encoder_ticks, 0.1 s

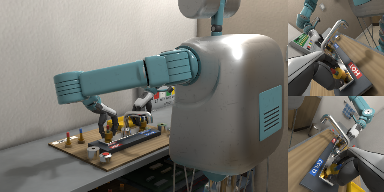R joints 87 37 -103 101 95 -39 -24, 440 -62 74, 0 0 -100, 14 99 0, 30, tips 15 24 124, 24 69 126, 6 69 125. L joints 81 47 -93 98 106 -51 -50, 446 141 74, 0 1 -100, 0 100 1, 30, tips 13 -23 124, 23 -69 125, 7 -68 125. Torso joints 353. Base. Camera -545 1053 546, 64 -73 -23, -75 -66 0
3040,2469,880,3198,3129,1599,1769,30,15,24,124,24,69,126,6,69,125,2969,2581,985,3158,3256,1471,1475,30,13,-23,124,23,-69,125,7,-68,125,353,0,0,2048

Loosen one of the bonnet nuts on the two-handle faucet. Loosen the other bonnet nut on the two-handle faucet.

2978,2425,979,3087,3273,1437,1438,16,15,38,121,23,61,124,6,61,123,2999,2629,923,3263,3065,1595,1824,16,17,-38,121,22,-61,123,6,-61,122,354,0,0,2048
